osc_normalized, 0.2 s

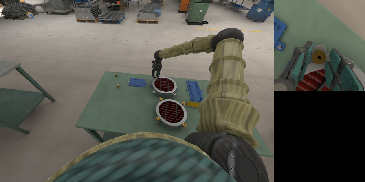R 792 -552 76, 0 0 -100, -22 -97 0, 35. Base. Camera 121 -34 778, 60 -27 -76, -41 -91 0

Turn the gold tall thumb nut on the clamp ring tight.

[-0.004, 0.000, 0.000, 0.005, 0.000, 0.046, 0.37, 0.000, 0.000, 0.000]
